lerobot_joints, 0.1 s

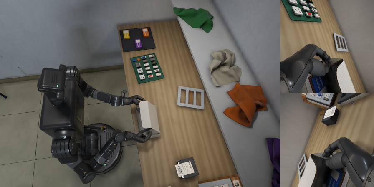R joints 5 20 -36 116 -27 -59 154, 483 -102 953, 79 58 -18, 47 -78 -42, 9, tips 14 35 126, 24 54 125, 7 63 129, -10 43 56, -22 42 51. L joints 1 13 -30 117 -29 -60 146, 482 111 953, 82 -53 -21, -41 -81 42, 8, tips 14 -36 125, 24 -55 126, 8 -62 128, -10 -43 56, -22 -42 51. Torso joints 374. Base. Camera 336 -469 2234, 9 46 -88, 99 -12 3
{"right_j1.pos": 5.2, "right_j2.pos": 20.2, "right_j3.pos": -36.1, "right_j4.pos": 116.4, "right_j5.pos": -27.0, "right_j6.pos": -58.7, "right_j7.pos": 153.9, "right_grip.pos": 9, "right_thumb_x.pos": 14.5, "right_thumb_y.pos": 35.0, "right_thumb_z.pos": 125.7, "right_index_x.pos": 24.1, "right_index_y.pos": 54.1, "right_index_z.pos": 125.3, "right_middle_x.pos": 7.1, "right_middle_y.pos": 63.3, "right_middle_z.pos": 128.8, "right_ring_x.pos": -10.2, "right_ring_y.pos": 43.3, "right_ring_z.pos": 55.6, "right_little_x.pos": -22.1, "right_little_y.pos": 42.1, "right_little_z.pos": 50.9, "left_j1.pos": 1.1, "left_j2.pos": 12.7, "left_j3.pos": -29.6, "left_j4.pos": 117.2, "left_j5.pos": -28.7, "left_j6.pos": -59.8, "left_j7.pos": 145.9, "left_grip.pos": 8, "left_thumb_x.pos": 13.8, "left_thumb_y.pos": -35.7, "left_thumb_z.pos": 125.1, "left_index_x.pos": 23.8, "left_index_y.pos": -55.1, "left_index_z.pos": 125.5, "left_middle_x.pos": 8.2, "left_middle_y.pos": -61.8, "left_middle_z.pos": 128.1, "left_ring_x.pos": -10.0, "left_ring_y.pos": -43.3, "left_ring_z.pos": 55.8, "left_little_x.pos": -22.1, "left_little_y.pos": -42.2, "left_little_z.pos": 50.7, "t1.pos": 374.0, "forward.pos": 0.0, "left.pos": 0.0, "turn_left.pos": 0.0}

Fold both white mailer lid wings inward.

{"right_j1.pos": -1.8, "right_j2.pos": 20.2, "right_j3.pos": -32.0, "right_j4.pos": 113.4, "right_j5.pos": -30.9, "right_j6.pos": -40.9, "right_j7.pos": 156.5, "right_grip.pos": 0, "right_thumb_x.pos": 15.5, "right_thumb_y.pos": 50.0, "right_thumb_z.pos": 120.7, "right_index_x.pos": 23.0, "right_index_y.pos": 49.7, "right_index_z.pos": 123.2, "right_middle_x.pos": 6.3, "right_middle_y.pos": 47.6, "right_middle_z.pos": 122.5, "right_ring_x.pos": -10.4, "right_ring_y.pos": 43.6, "right_ring_z.pos": 55.3, "right_little_x.pos": -21.7, "right_little_y.pos": 42.1, "right_little_z.pos": 51.1, "left_j1.pos": -2.5, "left_j2.pos": 10.5, "left_j3.pos": -30.4, "left_j4.pos": 115.2, "left_j5.pos": -36.3, "left_j6.pos": -56.1, "left_j7.pos": 150.1, "left_grip.pos": 0, "left_thumb_x.pos": 18.0, "left_thumb_y.pos": -48.3, "left_thumb_z.pos": 120.9, "left_index_x.pos": 22.8, "left_index_y.pos": -52.0, "left_index_z.pos": 124.5, "left_middle_x.pos": 5.6, "left_middle_y.pos": -45.7, "left_middle_z.pos": 122.0, "left_ring_x.pos": -10.2, "left_ring_y.pos": -43.5, "left_ring_z.pos": 55.6, "left_little_x.pos": -21.7, "left_little_y.pos": -42.2, "left_little_z.pos": 50.6, "t1.pos": 373.4, "forward.pos": -0.1, "left.pos": 0.0, "turn_left.pos": 0.0}
